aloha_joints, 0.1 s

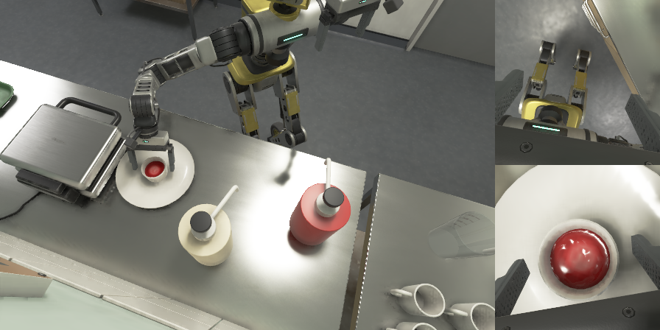R joints -42 51 71 117 -116 92 -166, 275 -584 922, 44 -23 -87, -47 -88 0, 110. L joints 160 -9 -128 49 -11 111 -132, 340 -34 1277, 0 0 -100, 0 -100 0, 110. Torso joints 341. Camera 761 -501 1758, -39 21 -90, 44 90 2
[2.791, -0.164, -2.236, 0.854, -0.188, 1.936, -2.305, 1.00, -0.728, 0.895, 1.234, 2.039, -2.026, 1.598, -2.892, 1.00, 0.341]

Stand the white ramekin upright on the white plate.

[2.792, -0.163, -2.236, 0.857, -0.188, 1.933, -2.305, 1.00, -0.739, 0.923, 1.357, 2.076, -1.959, 1.711, -2.875, 1.00, 0.342]
